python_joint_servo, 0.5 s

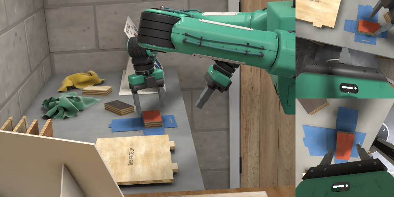R joints 90 26 -92 100 -85 90 -45, 541 -54 55, -10 0 -99, -87 -49 9, 76. L joints 105 10 -103 140 69 -99 141, 371 35 91, 56 11 -82, 19 -98 0, 0. Torso joints 519. Base. Camera 322 1517 582, 14 -94 -30, -99 -12 -6
right.servo_j([1.564, 0.448, -1.600, 1.746, -1.488, 1.562, -0.786])
right.gripper.move(0.076)
left.servo_j([1.829, 0.176, -1.797, 2.452, 1.212, -1.733, 2.462])
left.gripper.move(0.000)
torso.move(0.519)
base.move(0.000, 0.000, 0.000)

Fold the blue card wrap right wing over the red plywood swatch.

right.servo_j([1.550, 0.506, -1.580, 1.655, -1.398, 1.670, -1.285])
right.gripper.move(0.038)
left.servo_j([1.826, 0.189, -1.806, 2.419, 1.195, -1.716, 2.420])
